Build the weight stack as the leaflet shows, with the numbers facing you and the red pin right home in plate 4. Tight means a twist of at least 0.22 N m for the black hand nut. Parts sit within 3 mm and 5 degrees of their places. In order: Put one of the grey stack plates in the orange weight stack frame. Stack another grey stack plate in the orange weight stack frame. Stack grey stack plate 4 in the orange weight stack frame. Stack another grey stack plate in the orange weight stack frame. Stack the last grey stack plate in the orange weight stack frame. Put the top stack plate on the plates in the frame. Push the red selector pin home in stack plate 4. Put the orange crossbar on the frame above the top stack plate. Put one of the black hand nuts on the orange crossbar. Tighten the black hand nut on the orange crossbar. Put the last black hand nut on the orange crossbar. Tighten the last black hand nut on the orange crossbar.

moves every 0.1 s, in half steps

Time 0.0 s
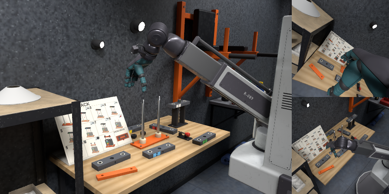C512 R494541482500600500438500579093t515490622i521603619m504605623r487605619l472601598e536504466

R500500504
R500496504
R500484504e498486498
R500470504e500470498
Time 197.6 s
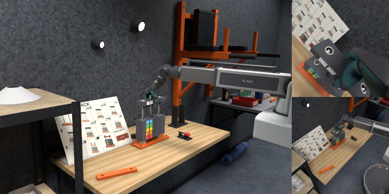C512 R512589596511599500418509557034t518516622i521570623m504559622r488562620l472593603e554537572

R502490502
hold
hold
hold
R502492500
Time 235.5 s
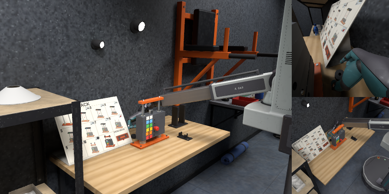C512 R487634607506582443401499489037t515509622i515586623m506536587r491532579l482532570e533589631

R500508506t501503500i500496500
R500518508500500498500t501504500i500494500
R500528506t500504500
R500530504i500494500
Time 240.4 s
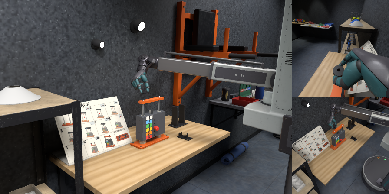C512 R502564582538582457425500434014t515521622i515568623m507532570r492528565l483531556e525528616

R500506502
R498516504
R496522504
R496524506
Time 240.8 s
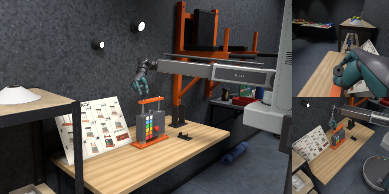C512 R501568583538582457425500434014t515521622i515568623m507532570r492528565l483531556e524530616

R498520504
R498514504
hold
hold
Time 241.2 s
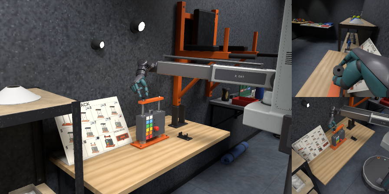C512 R500571583538582457425500434014t515521622i515568623m507532570r492528565l483531556e524533616

hold
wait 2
R502504502
R502506502502500500500
R502508502
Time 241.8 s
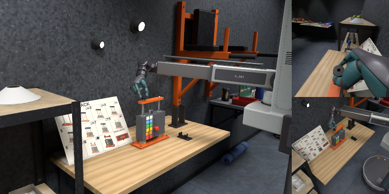C512 R501572583538582458425500434014t515521622i515568623m507532570r492528565l483531556e524534616

R502508502
R502506502
R500504502
Rt500515497m500501500r500501498
hold
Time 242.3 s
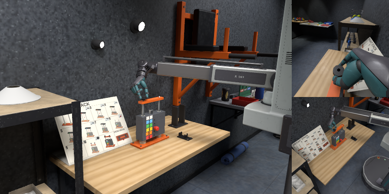C512 R501573583538582458425500434014t516521622i515568623m507532570r492529565l483531556e524535616

hold
R504502506500546500500
R507502510500594500500
R511500509498612500500
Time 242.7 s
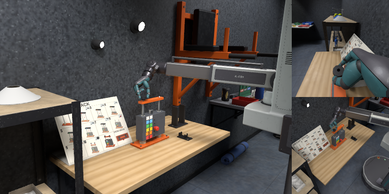C512 R501573583517582445404501472015t516520622i515567623m507533570r492529565l483531556e537535614

R512502507500612500500
R512502505500614500500
R512504503500614500500
R512504501502606500500
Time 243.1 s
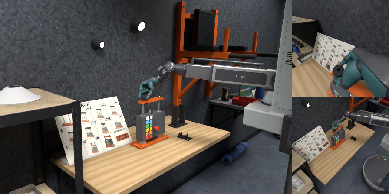C512 R501573584472582450414502552015t516521622i516567623m507533570r492529565l483531556e563535594

R512502499502598502500
R508500500502570502500
R504500502502534502500
hold
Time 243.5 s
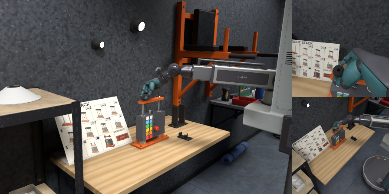C512 R502573584453582466442501581015t516521622i515568623m507533570r492529565l483531556e568535576

hold
Rt500515496
R502500504t500507499i501493499r500500499
R502498504t500499500i500501500r500500501l500500499
R502500502r499500500l499500500
Rr500500499l500500501
R504502500500500502500t500499500i500501500r500500499l500500501
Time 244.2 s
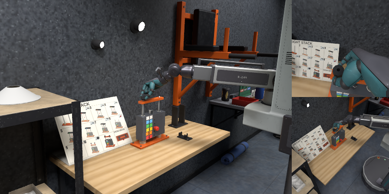C512 R502573584453582467442500582017t516519622i516570623m507533570r492529565l483531556e568535576

R504502500500496500500t500498500i500501500l501500500
R500500502506478494500t500495500i500505500m500500502r500500501l501500502
R496498504511456489500t500497500i500506500m500500506r500501507l500500506
R494496504513446487500t499500500i499506500m500500509r500501506l500499507
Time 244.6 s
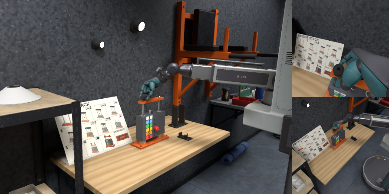C512 R502573584466586463426499567024t516516622i516576623m507533574r492529569l483530560e567534580

R494498502515444487500i499503500m500502508l499501509
R494498502515444489500m500501505r499501503l500501505
R496496502518444491500t500501500i500499500m500501503r499501503
R496496502520444495500m500501503r499501503l500501502
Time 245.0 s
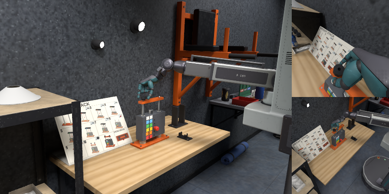C512 R502573584488593465405499531024t515517622i515578623m507534581r492531574l482531566e560531589

R498498500520444495500m499501503r500501503l500501502
R498500500520444497500m499501503r500501503l500501502
R498498500520444499500m500501503l500501502
R498498500518444501500m500501503r500500502l500501504
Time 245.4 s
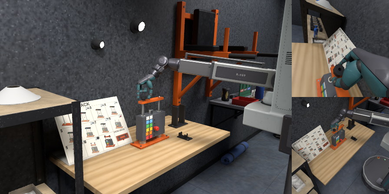C512 R502573583502598478401500490024t515517622i515578623m506535584r491532577l482532568e553528594

R500498500518444503500m500501503
R500498500518446507500m500501502l500500502
R500498500519446509500
R502500500519444509500
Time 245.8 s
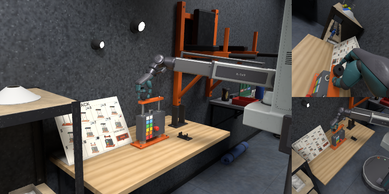C512 R501573583503600494413499450024t515517622i515578623m507536587r492531578l482532570e547526596

R502500500517448509500
R502498500508468508500
R500498502
hold
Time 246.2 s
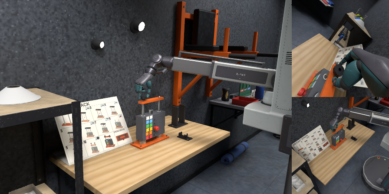C512 R501573583499600500425499434024t515517622i515578623m507536587r492531578l482532570e544526597

hold
hold
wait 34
R507498526
R513498547
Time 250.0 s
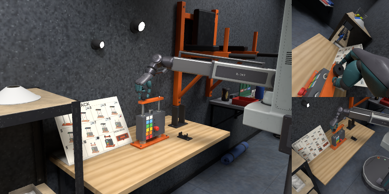C512 R502573585499600500425499434025t515517622i515578623m507536587r492531578l482532570e544526599

R513498547
R514500537i500493500
R525500527i501489500
R537500518i502488500
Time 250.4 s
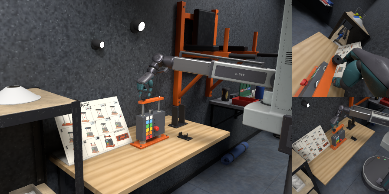C512 R505573593499600499424499435027t515517622i513583622m507536587r492531578l482532570e547526606

R542500502i503488500
R539500488
R529500476
R514498469i500503500
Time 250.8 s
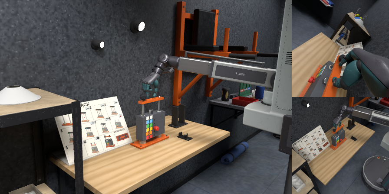C512 R512573591499600500425499434022t515517622i516572623m507536587r492531578l482532570e554526604

R498498466i499505500
R484500469
R477500479i499506501
R471500492i498509501
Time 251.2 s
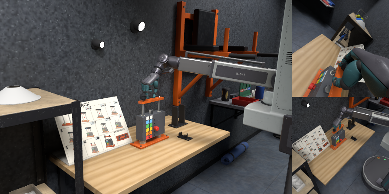C512 R510573584500600500425499434021t515518622i517570623m507536587r492531578l482532570e552526598

R468500510i498510500
R465500524i497510500
R470502536i497504499
R482500539i497497500
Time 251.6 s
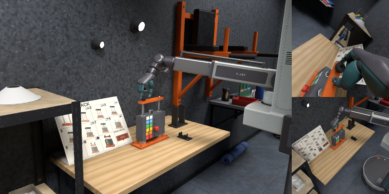C512 R504573586500600499425499434028t515518622i515586623m507536587r492531578l482532570e546526600

R498500538i498493500
R510500534i499491500
R523500527i500489500
R537500520i501487500
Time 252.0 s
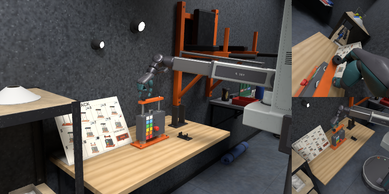C512 R505573593499600499424499434029t515517622i513586622m507536587r492531578l482532570e547526605

R542500506i502486500
R541500488i502488500
R529500474
R514498469i501502501
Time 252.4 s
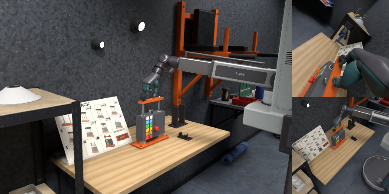C512 R512573591499600500425499434021t515518622i515571622m507536587r492531578l482532570e554526604

R498500468i500505501
R486500471i500505500
R477500479i499506500
R471498492i499509500
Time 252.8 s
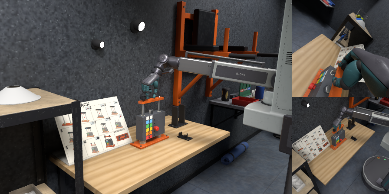C512 R510573584500600500425499434020t515518622i517570623m507536587r492531578l482532570e552526598

R468500510i498511500
R465500524i497511500
R470500536i497506500
R482500539i497498500
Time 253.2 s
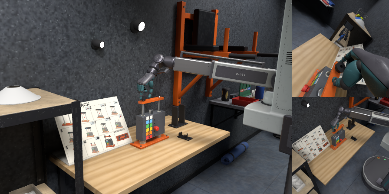C512 R504573586500600499425499434029t515518622i515587623m507536587r492531578l482532570e546526600

R498498536i498493500
R510500534i498490500
R524500529i500488500
R535500522i501487500
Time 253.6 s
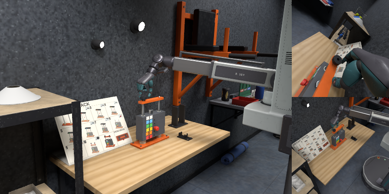C512 R505573593499600500424499434029t515517622i513586622m507536587r492531578l482532570e547526605

R542498506i502486500
R541498488i502489500
R529500474i501494500
R514500469i500502501
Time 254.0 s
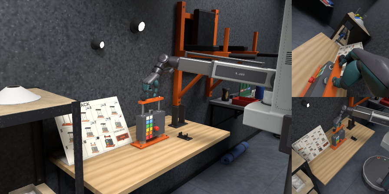C512 R512573591499600500425499434021t515518622i515571622m507536587r492531578l482532570e554526604

R498500468i500505501
R486500471
R477500479i500508500
R469500492i499511500
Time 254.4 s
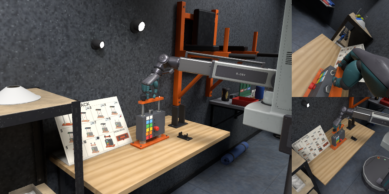C512 R510573584500600500425499434020t515518622i517569623m507536587r492531578l482532570e552526598

R466500508i498513500
R467500520i497512500
R467498512
R472494498i497499500
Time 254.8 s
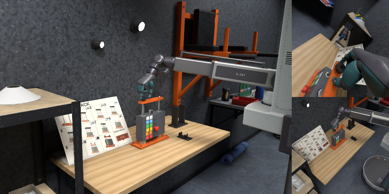C512 R503574584500600500425499434027t515518622i515584623m507536587r492531578l482532570e546526599

R486494493i499496500
Ri500494500
Ri501495500
R500500502
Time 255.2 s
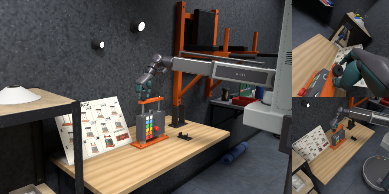C512 R502573583499600500425499434025t515517622i515578623m507536587r492531578l482532570e544526598

hold
hold
hold
R505502526
R511504547
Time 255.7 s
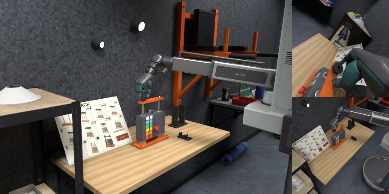C512 R502573586499600500425499434026t515517622i515580623m507536587r492531578l482532570e544526599

R511502547
R514500537i500494500
R525500527i501491500
R535500518i502489501
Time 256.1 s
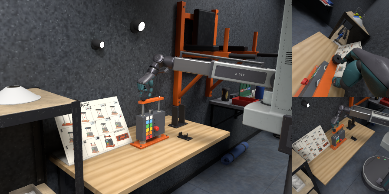C512 R505574593499600499424499435027t515517622i513582622m507536587r492531578l482532570e547526606

R540500504i503488501
R539500488i503491500
R529500474
R514500469i500503500
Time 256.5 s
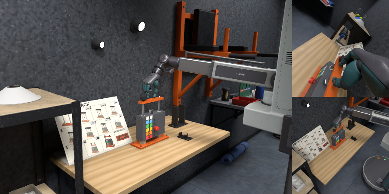C512 R512574590499600500425499434021t515518622i516571623m507536587r492531578l482532570e554526604

R498500466i499505500
R486500469i499505500
R477498477i499509500
R469498492i498512500
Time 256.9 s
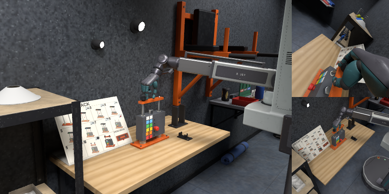C512 R510574583500600500425500434021t515518622i517570623m507536587r492531578l482532570e552527598

R466498510i497513500
R467500524i497511500
R472500534
R482500537i497497500
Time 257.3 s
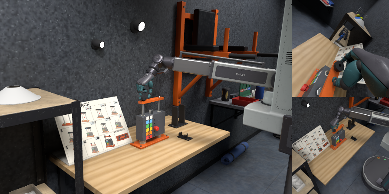C512 R503574587500600499425499434029t515518622i515587622m507536587r492531578l482532570e546526600

R496498536i498493500
R510498532i499491500
R523500527i500491501
R535500520i501489501
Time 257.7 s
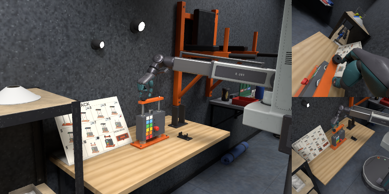C512 R505574593499600499424499435028t515517622i513585622m507536587r492531578l482532570e547526606

R540500504i502487501
R539500488i502489500
R531500472i501495500
R516500467i501499500
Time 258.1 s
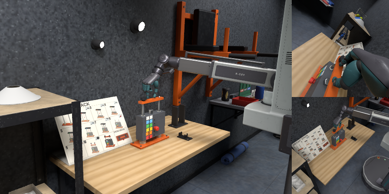C512 R512574590499600500425499434021t515518622i515572623m507536587r492531578l482532570e554527604

R498500468i500504500
R484500469i500505500
R472498467i500508500
R462498470i499512500
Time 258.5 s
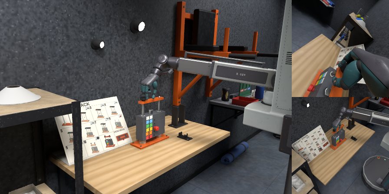C512 R510574583500600500425499434019t515518622i517567623m507536587r492531578l482532570e552527597

R456496492i498514500
R457492514i499505500
R475492517i500499500
hold
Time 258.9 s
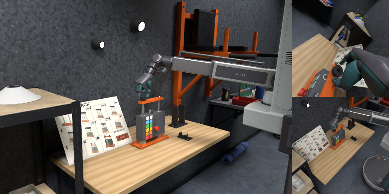C512 R501573583500600500425499434025t515517622i515579623m507536587r492531578l482532570e544525597

hold
hold
hold
R500502504500514500500t500502499i500498500
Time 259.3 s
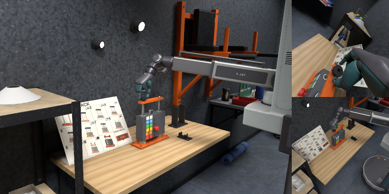C512 R501573583499600500424499435025t515517622i515578623m507536587r492531578l482532570e544525597

R500504504500530500500t500505499i500494500
R500506502500536500500
R500504502500534500500
R500502504500520500500t500503500i500497500
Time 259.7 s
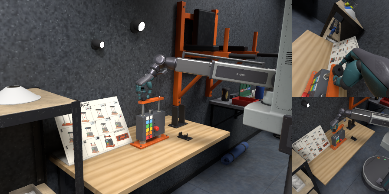C512 R501574583500600499410499456018t515521622i515573623m507536587r492531578l482532570e548527593

Rr500500499
Rt502515496i502484497m500499497r500499496l501500498
Rt503527491i504472493m500498496l502499496
Rt503530488i504468490m500498496r500499496
Rt504531488i504468490m500498496r500499496l502499496
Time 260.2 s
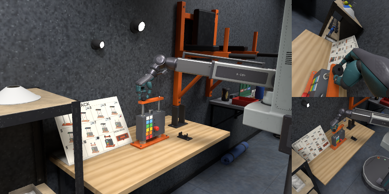C512 R501574583500600500410499456013t515524621i515570623m507534583r492530575l483531566e549527593

Rm500498496r500499496l502499496
Rt503523493i504476494m500499496r500499496l501499496
R502500502500504500500t502514496i502485497m500499496r500499496l501499496
R502500502500518500500t502513497i502486498m500499496r500499496l501500496
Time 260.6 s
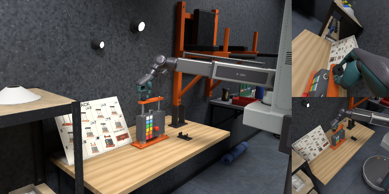C512 R501574583499600500409499459013t514524621i515571623m507533578r492529571l484530561e549527592

R502500502500532500500m500499496r500499496
R500500502500538500500t503517495i503482496m500499496r500499496
R500500502500538500500t503520494i503478495m500499496r500499496l500501499
R500500502500540500500t504524492i503476494m500500496r500500496l500501499
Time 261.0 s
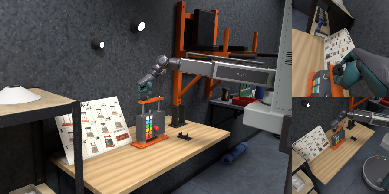C512 R501574583500600500401500485012t513523621i515570623m507532573r492528567l484530558e552527587

R502500502500540500500t505527490i504473492l500501499
R502500502500540500500t506530489i504470491m500501498
R500500502500540500500t508531488i505468490m500500498r500500497
R500500502500540500500
